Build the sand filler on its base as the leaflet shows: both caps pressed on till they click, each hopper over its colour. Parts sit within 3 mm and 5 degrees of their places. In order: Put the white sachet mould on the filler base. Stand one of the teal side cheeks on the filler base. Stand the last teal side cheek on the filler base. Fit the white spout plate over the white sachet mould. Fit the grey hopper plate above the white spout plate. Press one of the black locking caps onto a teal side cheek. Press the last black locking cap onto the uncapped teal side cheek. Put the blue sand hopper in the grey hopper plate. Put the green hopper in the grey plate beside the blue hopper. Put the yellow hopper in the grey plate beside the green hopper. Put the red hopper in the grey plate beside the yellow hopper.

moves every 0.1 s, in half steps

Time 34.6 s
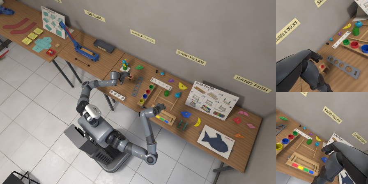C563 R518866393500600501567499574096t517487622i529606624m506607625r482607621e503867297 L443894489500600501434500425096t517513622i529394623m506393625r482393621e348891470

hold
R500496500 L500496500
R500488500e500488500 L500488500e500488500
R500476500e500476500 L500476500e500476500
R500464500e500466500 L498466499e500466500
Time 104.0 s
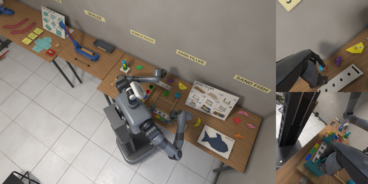C563 R560924396499600505413497550001t517537623i524555624m506554625r486543557e549870304 L540909506500600500446500416016t517476623i526431625m506456575r487460567e437874477

hold
R500506500
hold
R500508500
R503506499
R503504497
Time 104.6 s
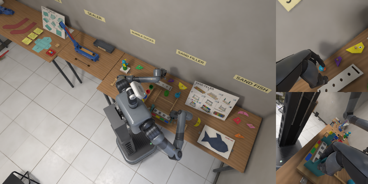C563 R560924396499600505413497550001t517537623i524555624m506554625r486543557e549869303 L540909506500600500446500416016t517476623i526431625m506456575r487460567e437874477

hold
R501506498
hold
R501508498
hold
R502504496t508541476i498475486m500478486
R502504495
R502504495
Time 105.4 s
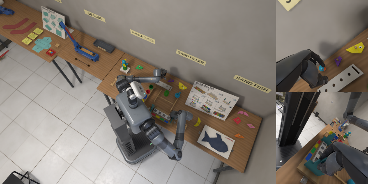C563 R560924396499600505413497550001t517537623i524555624m506554625r486543557e549869303 L541909506500600500446500416016t517476623i526431625m506456575r487460567e437874477

R498502495
R496500494
hold
R497500497
R496500498
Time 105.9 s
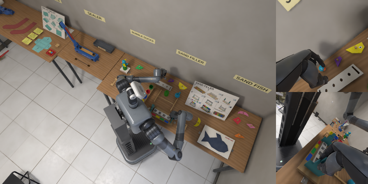C563 R559924395499600505413497550001t517537623i524555624m506554624r486543557e549869302 L541909506500600499446500416016t517476623i526431625m506456575r487460567e437874477

R498504499
hold
R498506499
hold
hold
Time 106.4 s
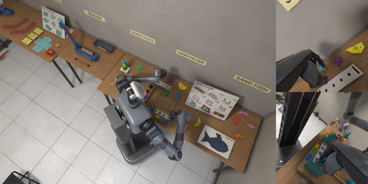C563 R559924396499600505413497550001t517537623i524554624m506554624r486543557e549869303 L541909506500600500446500416016t517476623i526431625m506456575r487460567e437874477

hold
Li500498501
Lt500508501i501489502
Lt500521502i502477502
Lt500531499i503470498
Lt500528497i502476497
hold
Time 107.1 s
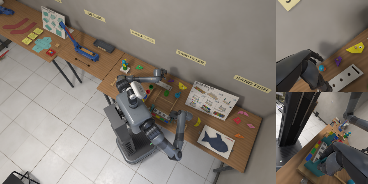C563 R559924396500600505413497550001t517537623i524554624m506554624r486543557e549869303 L541909506500600499446500416061t516506624i528400625m506456575r487460567e437874477

hold
hold
hold
R499502497t504523491i499487494m500489494 L499518502500490500500t500495501i499510501
R499500497t499500500i500499500m500499500 L498538504500480500500t500490502i498516501
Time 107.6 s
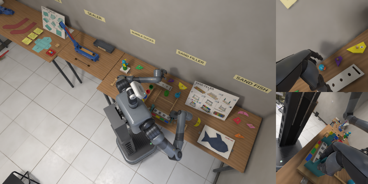C563 R559924396499600505413497550002t517536623i524555624m506554625r486543557e549869303 L540911506500600499451500413064t516510623i528402625m506456575r487460567e438875477

R501500498t500499500i500501500m500501500 L498566504502480501500t501488501i499514497
Rt500499500i500502500m500501500 L498588504502484501500t500488498i499512490
Rt500499499m500502499 L499598502t500489492i499510486
R500498500i500502500m500503500 L499590502t500487486i500504493e504510486
R500484500t500493500i501508500m500510500r500499504 L498564499t500495493i500502495
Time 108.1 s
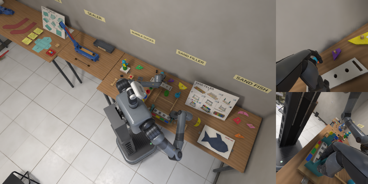C563 R559923395499600504413497550009t517533623i524558625m506558625r486543557e549869302 L540934507499600500459500409034t517489613i527419613m506456575r487460567e440879471

R500464500i501509500r500499505 L497536501t500496493i500501498
R500436500t500495500r500499505 L498518499t500499501i500504498
R504420495500504500500t500499500r500499505 L501508498t500492500i499508498m500500498r500499498
R520436478500524500500r500499504 L500502500500498500500t500499498i500499500m500500501r500499500
R540464459497546501500r500499504 Lm500500501r500500501
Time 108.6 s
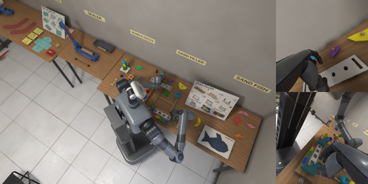C563 R562908393500600505420497560022t517527623i525566625m506566625r487541565e550865298 L540938507500600500459500409028t517484611i527424610m506456575r487459566e440880470

R551490444497560501500 Li500496501m500500501
R555502439497564501500
R554508441497564501500
R554508443497564501500
R554508443497564501500
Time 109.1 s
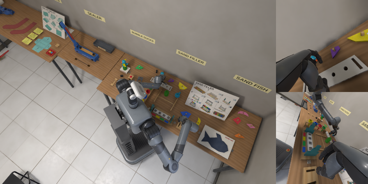C563 R577908377500600503468497595022t517527623i525566625m506566625r487540567e538859282 L540937507500600500459500409031t517486609i527421610m506456575r487460567e440880470

R554508443498564499500
R552510442496564498500
R552508442497564501500
R554508443497564501500e451510487
R554510443497562501500
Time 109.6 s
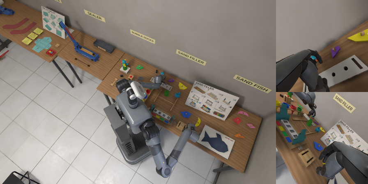C563 R591910362500600501527499596022t517527623i525566625m506566625r487540567e524858274 L540937507500600500459500409031t517486609i527421610m506456575r487460567e440880470

R550508446498558499500
R543506453498552499500
R530506467498538499500
R517504481498522499500
R508502492498510499500
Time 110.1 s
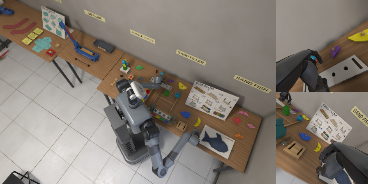C563 R600911353500600501559499581022t517527623i525566625m506566625r487540567e517861275 L540937507500600500459500409031t517486609i527421610m506456575r487460567e440880470

R503500497
R500500500500500500500
R500500500
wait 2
L500502500t500503504i500497504
L496514500t500506508i500494508
L490526498i500494507
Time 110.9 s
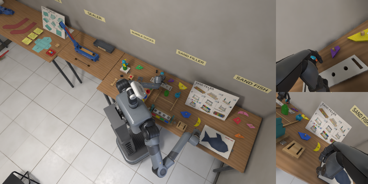C563 R600911352500600501559500580022t517527623i525566625m506566625r487540567e517862275 L540939507500600500459500409036t517489613i527418615m506456575r487460567e440880470

L486532496498500499500
L487534499t500501501
L491532500
L498528499
L500524500
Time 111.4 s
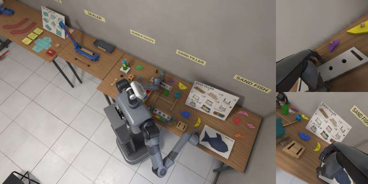C563 R600911353500600501559500580022t517527623i525566625m506566625r487540567e517862275 L537946506500600499459499409041t517492617i527414619m506456575r487460567e439881467

L500522500
L498520499500500500500
L498518499t500500501
L500514500i500500501
L499512502
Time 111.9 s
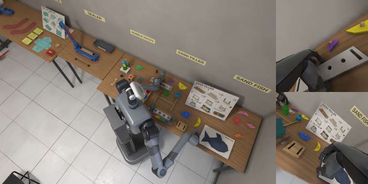C563 R600911352500600501559499580022t517527623i525566625m506566625r487540567e517862275 L537948506501600500459500409040t517492617i527414618m506456575r487460567e440882467

L497510501t501501501
L498510499i500499501
hold
Lt501501501
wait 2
L498512499t501496494i500504494
L498516499i500504493
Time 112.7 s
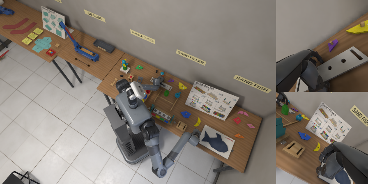C563 R600911352500600501559499580022t517527623i525566625m506566625r487540567e517862275 L537948506501600500459500409039t517492617i527416618m506456575r487460567e440882467

Lt501496493i500504493
L499508502t500495495i500504495
L499506502t500494500i500506500r500500499
L500504500t501483500i499517498m500500497r500500497
Lt502472496i498527492
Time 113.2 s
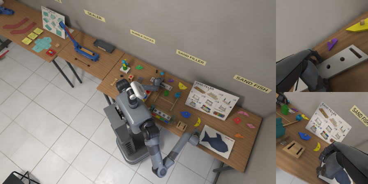C563 R600911352500600501559499580022t517527623i525566625m506566625r487540567e517862275 L538950506501600500459500409032t517487611i527421612m506456574r487460566e440882467

L498508499t503468492i498530488m500500497r500500497
Lt504469491i498529487m500500497r500500497
Lm500500497r500500497
Lm500500497r500500497
L497510501t504471492i498526489m500500497r500500497
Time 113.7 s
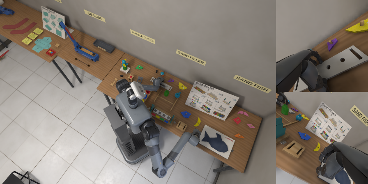C563 R600911352500600501559499580022t517527623i525566625m506566625r487540567e517862275 L538949506501600500459500409030t516485611i527422611m506456569r487460561e440882467

Lt504475494i498524491m500500497
Lt503478496i498521493m500500497r500499498
L497508501t503482497i498517495
L497490501t503485498i499514496r500499500
L497466501t503488499i499511498m500500501r500499501
